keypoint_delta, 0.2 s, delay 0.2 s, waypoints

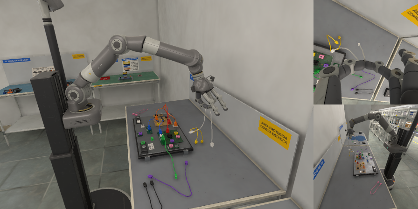R 257 421 985, 28 96 -10, 48 -23 -85, 0, tips 0 -13 158, 30 94 176, 0 6 160, -30 94 176. Base. Camera 739, -2 36 93, 100 6 0

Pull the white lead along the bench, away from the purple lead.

R500510480500500500500500500t500506496i500500500m500491495r500501500 B500500500
